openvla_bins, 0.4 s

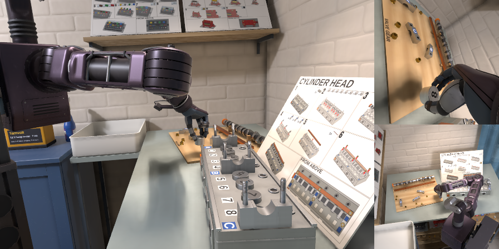R 41 39 827, 25 97 4, 65 -20 73, 29, tips 13 17 104, 19 59 105, 5 59 106, -8 34 51, -18 33 46. Base. Camera 294, -5 -98 -21

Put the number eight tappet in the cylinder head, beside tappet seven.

130 74 88 128 128 128 43 127 132 126 128 125 127 127 125 127 128 129 126 127 129 126 128 128 128
